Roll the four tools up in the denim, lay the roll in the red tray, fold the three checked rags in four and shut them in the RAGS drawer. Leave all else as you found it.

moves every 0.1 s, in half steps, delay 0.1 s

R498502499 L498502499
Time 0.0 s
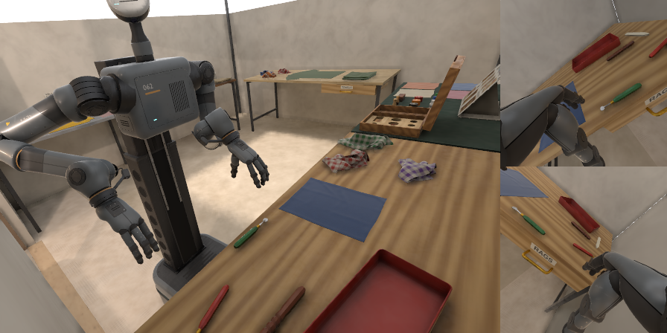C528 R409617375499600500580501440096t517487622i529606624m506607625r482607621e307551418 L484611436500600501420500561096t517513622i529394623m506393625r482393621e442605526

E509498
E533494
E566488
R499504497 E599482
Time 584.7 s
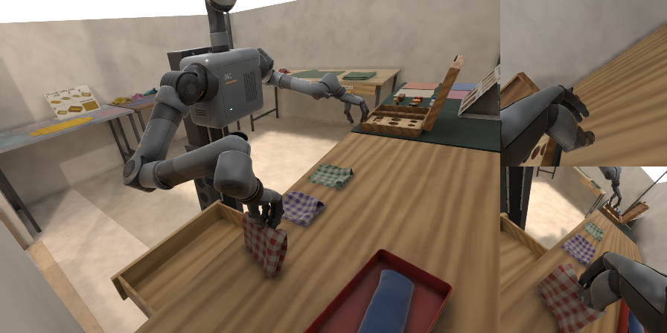C528 R494611378496600495563507577000t517541622i524558624m506558624r487554621e412581406 L615604536518598490413521545028t517475624i526431625m506431625r485431621e515555609

R461460491499500502500t503518492r500499500e459454486
R461468493i499487495m500493497r500499500e458456491
R467476496499500502500r500499500e470472498
R479486498
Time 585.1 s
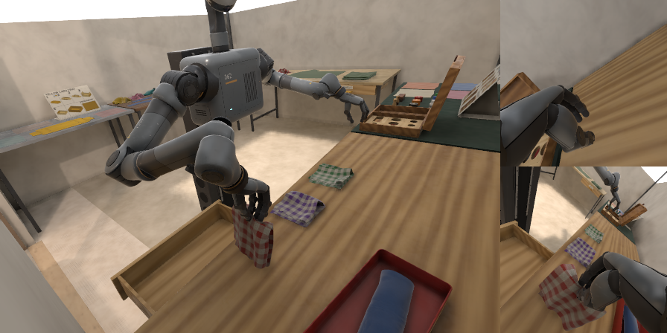C528 R486602376495600494563508577000t517541622i524558624m506557625r487553621e404572403 L615604536518598490413521545028t517475624i526431625m506431625r485431621e516555609

hold
hold
R500502500
hold
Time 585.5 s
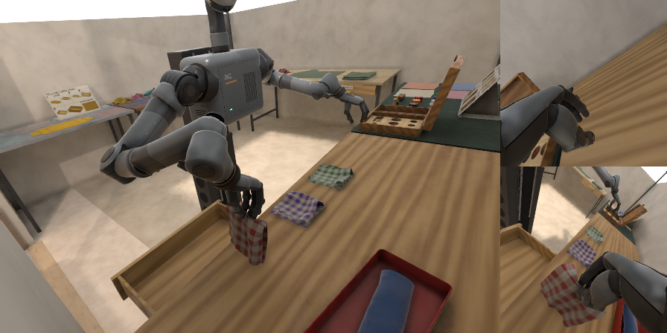C528 R483600376495600494563508577000t517541622i524558624m506557625r487552621e402571404 L615604536518598490413521545028t517475624i526431625m506431625r485431621e516555609

hold
hold
hold
hold
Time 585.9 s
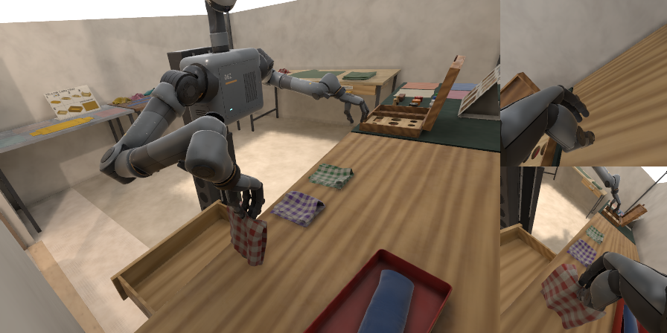C528 R483600376494600494563509577000t517541622i524558624m506557625r487552621e402571404 L615604536518598490413521545028t517475624i526431625m506431625r485431621e516555609

hold
hold
hold
hold
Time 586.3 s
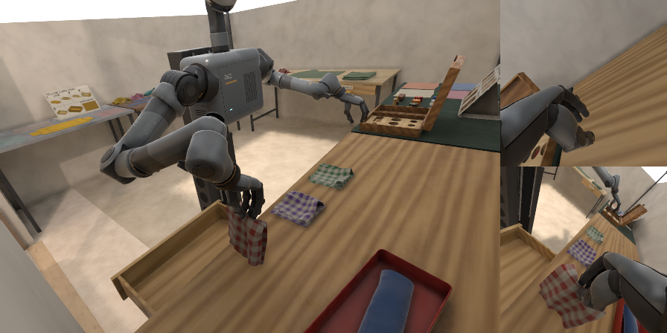C528 R483600376494600494563509577000t517541622i524557624m506557625r487552621e402571404 L615604536518598490413521545028t517475624i526431625m506431625r485431621e516555609

hold
hold
hold
hold
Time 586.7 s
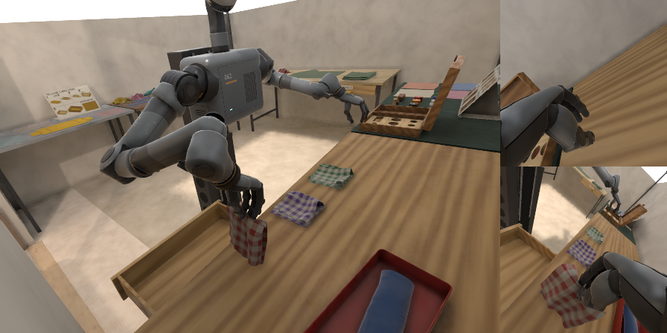C528 R483600376494600494563509577000t517541622i524557624m506557625r487552621e402571404 L615604536518598490413521545028t517475624i526431625m506431625r485431621e516555609

hold
hold
hold
hold
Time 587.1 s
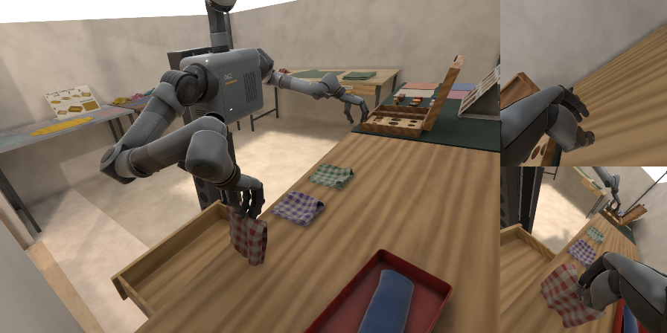C528 R483600376494600494563509577000t517541622i524557624m506557625r487552621e402571404 L615604536518598490413521545028t517475624i526431625m506431625r485431621e516555609

hold
R484502500
R467502501
R448502506e461486525
R435504506499500502500e446470530
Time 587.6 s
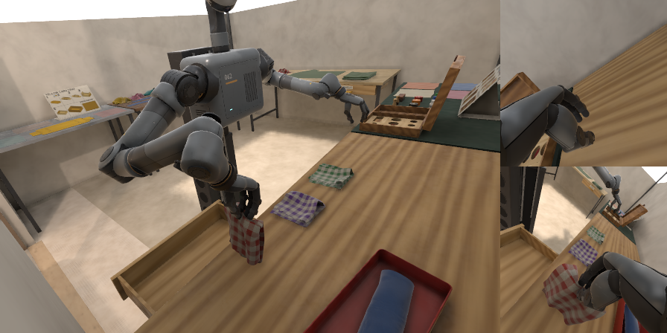C528 R480600376494600494563509577000t517541622i524557624m506557625r487552621e399571405 L615604536518598490413521545028t517475624i526431625m506431625r485431621e515555609

R430504506e448472534
R434504507
R437506507e461488540
R437506507e456470536
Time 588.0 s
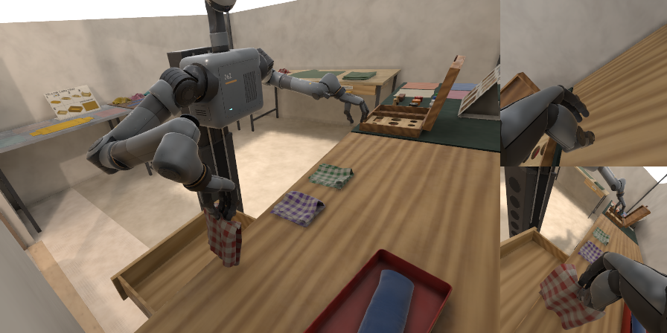C528 R466601377494600493563509577000t517541622i524557624m506557625r487552621e389566413 L615604536518598490413521545028t517475624i526431625m506431625r485431621e516555609

R438506508499500502500e461474537
R440506509e469486540
R441508511
R443510509500500503500
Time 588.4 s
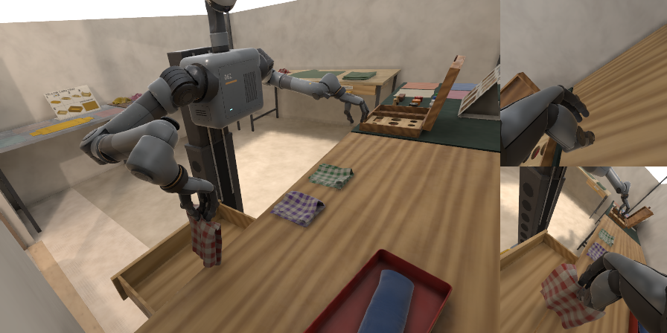C528 R452601379494600492563510577000t517541622i524557624m506557625r487552621e381562422 L615604536518598490413521545028t517475624i526431625m506431625r485431621e516555609

R441512511
R440516512499500502500
R440522512
R442526513499498502500
